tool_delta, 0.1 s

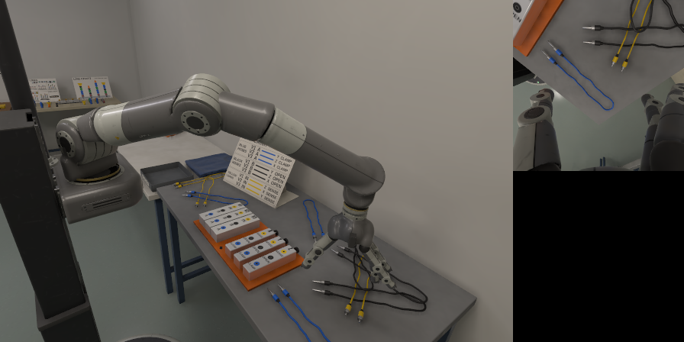R 245 560 612, -4 100 0, 97 4 -23, 152, tips 0 -93 176, 30 122 159, 0 90 178, -30 122 159. Base. Camera 1619, 1 41 91, 100 -3 0

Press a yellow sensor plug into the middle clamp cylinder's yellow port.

R497503508499500507500t500500500i500503497m500500500r500503497
